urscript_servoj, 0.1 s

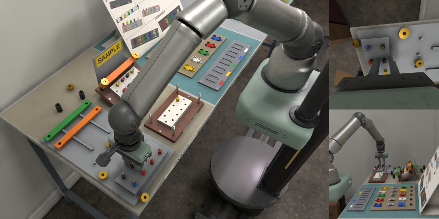R joints -56 51 15 79 -15 52 -15, 299 562 39, 0 0 -100, 100 -1 0, 26. Torso joints 499. Base. Camera 18 841 755, 34 -54 -77, -84 -55 2
servoj([-0.9775, 0.8978, 0.2628, 1.3777, -0.2622, 0.9026, -0.2540])
rq_move(195)
set_torso([0.499])
set_base([0.000, 0.000, 0.0000])

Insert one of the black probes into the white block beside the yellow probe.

rq_move(234)
